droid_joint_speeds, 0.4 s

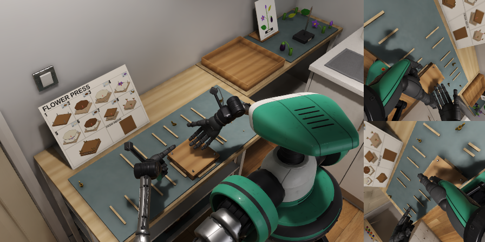R joints 46 33 -41 131 53 -85 156, 426 38 185, 21 94 -27, 36 -33 -87, 29, tips 69 92 82, 24 136 104, 4 137 115, -17 135 109, -40 121 87. L joints 10 79 0 133 95 -59 127, 423 162 184, 20 -94 -27, -35 -32 88, 72, tips 15 13 123, 15 -106 124, 6 -44 74, -10 -40 66, -21 -39 60. Torso joints 254. Base. Camera -199 653 1173, 52 -48 -71, -68 -73 0

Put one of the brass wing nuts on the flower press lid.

[0.00, 0.00, 0.00, 0.00, 0.00, 0.00, 0.00, 0.26, -0.146, -0.199, 0.067, -0.012, -0.052, 0.029, 0.007, -0.151, -0.111, 0.016, -0.179, -0.113, 0.043, -0.181, -0.080, 0.00, 0.00, 0.00, 0.00, 0.00, 0.00, 0.00, 0.25, 0.000, 0.000, 0.000, 0.000, 0.000, 0.000, 0.000, 0.000, 0.000, 0.000, 0.000, 0.000, 0.000, 0.000, 0.000, 0.000, 0.000, 0.000, 0.000]
